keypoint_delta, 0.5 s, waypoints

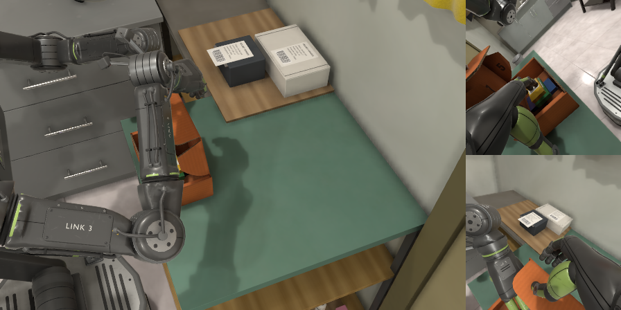R -141 756 818, -26 93 27, 73 0 68, 43, tips 15 18 124, 21 75 125, 4 76 125, -12 76 122, -28 78 109. L -207 911 839, 3 100 -8, -23 9 97, 96, tips 16 32 111, 21 -125 111, 3 -126 112, -12 -123 110, -34 -133 70. Base. Camera 1728, -1 77 64, 100 1 0

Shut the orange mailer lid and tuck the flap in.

R501502500497500497504499503t499500499i500500500m500500500r500500500l500500500 L494472524504511463508478470t498502498i500498498m500499499r500496497l512500497 B500500500
